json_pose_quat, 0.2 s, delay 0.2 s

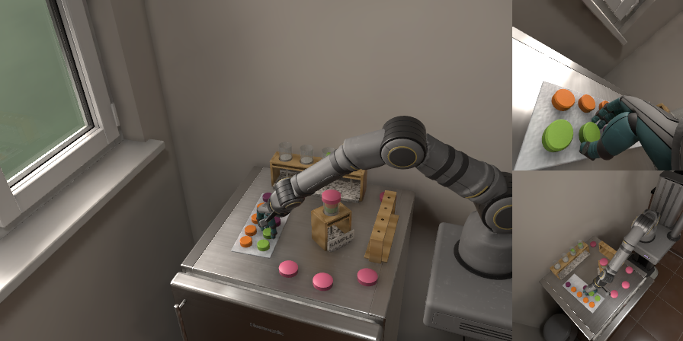R 616 6 24, -1 0 -100, 81 -58 -1, 34, tips 13 15 105, 18 61 106, 3 61 106. Base. Camera 177 933 906, 37 -75 -55, -92 -39 -8
{"arm": {"position": [0.616, 0.006, 0.024], "rotation": [0.001, -0.890, -0.457, 0.004], "gripper": 0.034, "thumb": [0.013, 0.015, 0.105], "index": [0.018, 0.061, 0.106], "middle": [0.003, 0.061, 0.106]}, "base": [0.000, 0.000, 0.000]}

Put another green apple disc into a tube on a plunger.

{"arm": {"position": [0.616, 0.007, 0.026], "gripper": 0.015, "thumb": [0.013, 0.022, 0.104], "index": [0.017, 0.054, 0.105], "middle": [0.003, 0.056, 0.105]}}
